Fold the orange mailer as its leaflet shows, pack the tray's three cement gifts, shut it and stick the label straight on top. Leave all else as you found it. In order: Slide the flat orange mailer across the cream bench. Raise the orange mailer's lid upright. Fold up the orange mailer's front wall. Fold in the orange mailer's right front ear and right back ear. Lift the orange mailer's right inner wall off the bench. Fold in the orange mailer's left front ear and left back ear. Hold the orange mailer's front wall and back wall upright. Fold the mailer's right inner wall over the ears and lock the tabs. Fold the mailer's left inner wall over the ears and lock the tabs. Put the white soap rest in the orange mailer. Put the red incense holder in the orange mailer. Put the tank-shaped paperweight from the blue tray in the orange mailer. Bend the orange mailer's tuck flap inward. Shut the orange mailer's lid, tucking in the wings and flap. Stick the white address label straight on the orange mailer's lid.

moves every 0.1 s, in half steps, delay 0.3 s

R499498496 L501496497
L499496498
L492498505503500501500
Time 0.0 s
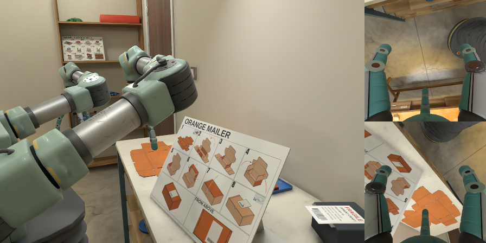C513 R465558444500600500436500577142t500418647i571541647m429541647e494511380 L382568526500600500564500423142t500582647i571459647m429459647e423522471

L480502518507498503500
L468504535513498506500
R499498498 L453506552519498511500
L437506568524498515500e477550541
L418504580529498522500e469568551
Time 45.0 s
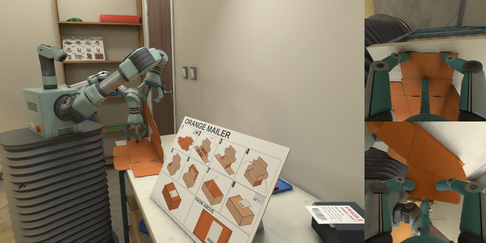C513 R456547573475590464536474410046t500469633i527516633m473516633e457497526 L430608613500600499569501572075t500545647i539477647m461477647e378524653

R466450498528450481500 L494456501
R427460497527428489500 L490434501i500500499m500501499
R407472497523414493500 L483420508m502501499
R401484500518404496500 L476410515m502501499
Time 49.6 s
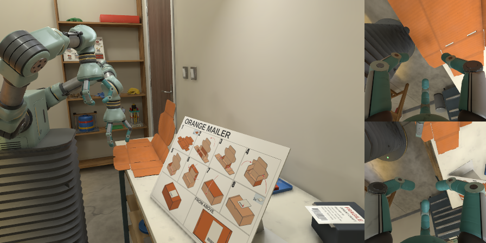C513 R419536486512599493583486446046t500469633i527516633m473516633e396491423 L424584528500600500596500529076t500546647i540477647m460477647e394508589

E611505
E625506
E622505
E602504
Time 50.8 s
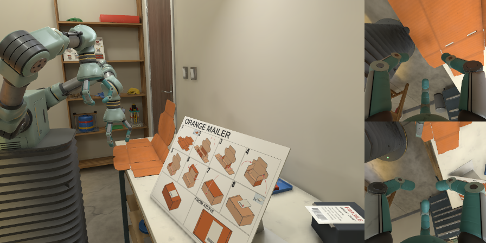C513 R419536486512599493583486446046t500469633i527516633m473516633e396491423 L424584528500600500596500529076t500546647i540477647m460477647e394508589

R497500504 L520496536487500492500t500490500i491505500m509505500
R497510516500496498500 L538496563478500486500t500488500i489506500m511506500
R497524530499492494500 L547496579472500483500t500487500i489506500m511506500
R496540548498486489500 L555496591469500482500t500487499i489506499m512506499
R496554560498482487500 L557496591467500480500t500487500i489506500m512507500
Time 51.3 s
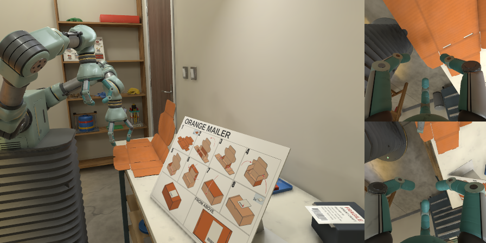C513 R420536486512599493583486445046t500469633i527516633m473516633e396491423 L426584531503600496596499529066t500540647i536480647m464480647e394509592

R494562568498478486500 L556496589467498480500t500487500i489506500m511507500
R494568568501478484500 L552498584469498480500t500488500i490506500m511507500
R494568570501478484500 L546504575474500483500t500494500i490506500m506503500
R496568570501478484500 L542512562478500486500t500494500i495503500m506503500
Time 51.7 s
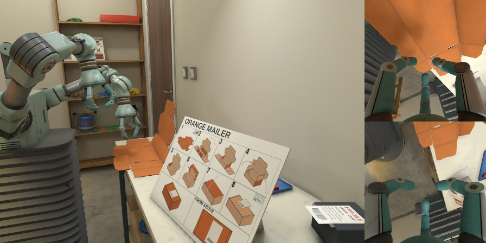C513 R420543494518598493586481453046t500469633i527516633m473516633e401492428 L436583544513597478595494530034t500524647i523487647m478487647e389515612

R496566570498478486500 L534524549483500491500i495503500m504502500
R496566570498478486500 L530534538487500494500t500494497i494504496m508505496
R496566570498478486500 L526546525493500495500t500499499i498501499m502501499
R494568568501478484500 L522556516
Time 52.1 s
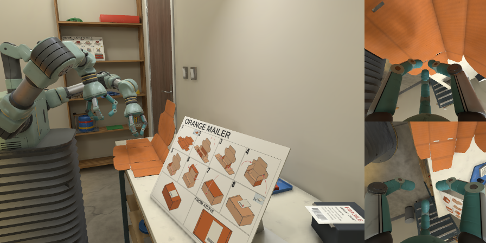C513 R420555505528596495589472464046t500469633i527516633m473516633e408494437 L444585556521591464594490532014t500514647i513492647m486492647e384524627

R495568566501478484500 L517560509t500502501
R495570566501476484500 L513560506t500501501i501500501
R495570564500476486500 L511556504
R493572562500476486500 L511552504
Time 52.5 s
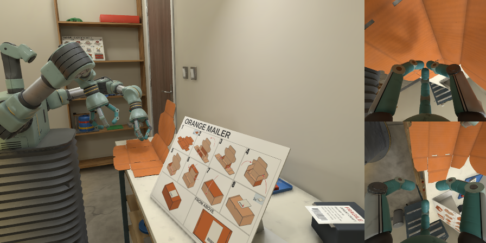C513 R420567517537593498590464476046t500469633i527516633m473516633e415497451 L449593560524589460594489532008t500512646i510494646m490494646e383532631

R492576556503478484500 L506542501
R489580551503478484500 L502532500
R488582547503478484500 L500522498
R489582543502478486500 L498518498
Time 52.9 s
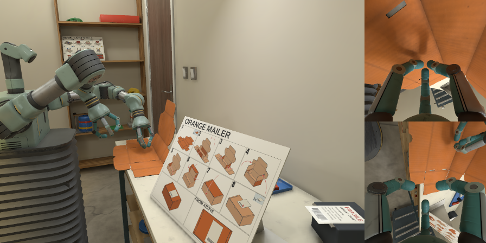C513 R419579528544589504589456488046t500469633i527516633m473516633e421501465 L452603561524589460594489532009t500513647i511494646m489494646e385538631

R490572537504480487500 L498518500
R493558529504484490500 L496518499
R495534517503490492500 L498520498
R497516508 L499520496i504498503
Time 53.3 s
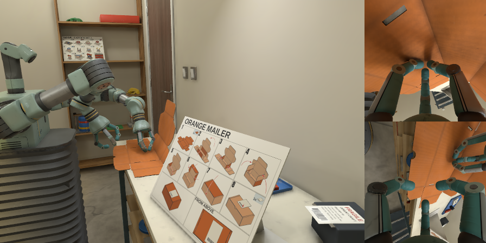C513 R418593537551585511586449498046t500469633i527516633m473516633e424508480 L452607561524589460594489532008t500513647i510495646m489494646e385541630

Li506497504
L499518496500500502500i508497505
Li510496505
Li511496506
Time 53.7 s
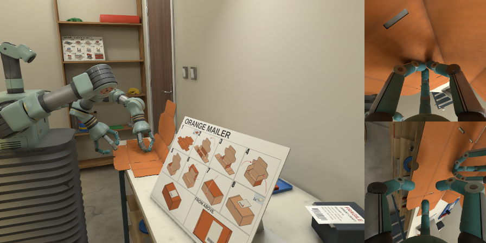C513 R417599540554583515583445502046t500469633i527516633m473516633e426513487 L452608562525588460594488532004t500512646i505496643m489494646e385542630

Li512496506
Li513495506
Lt500502501i515495507
R501498496 Li516494507
R503498494 Lt500502502i517494508
Li518493508
L497518495500500502500i520493508
Li521493508
